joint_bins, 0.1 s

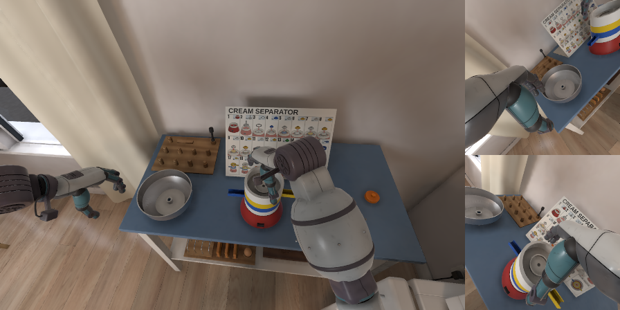R joints 16 33 5 127 40 -89 5, 547 -318 202, -3 3 -100, 97 25 -2, 119, tips 21 -22 147, 30 138 149, 6 139 150. L joints 81 67 -88 134 44 -55 48, 520 169 220, 0 0 -100, -87 50 0, 76, tips 21 -9 153, 34 -106 154, 9 -106 154. Torso joints 539. Base. Camera 147 -222 810, 65 -1 -76, -8 -99 -6

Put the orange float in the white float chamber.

130 129 128 129 130 125 130 255 128 128 128 128 128 128 128 128 128 128 128 128 128 128 128 128 165 128 128 128 128 128 128 128 128 128 128 128 128 128
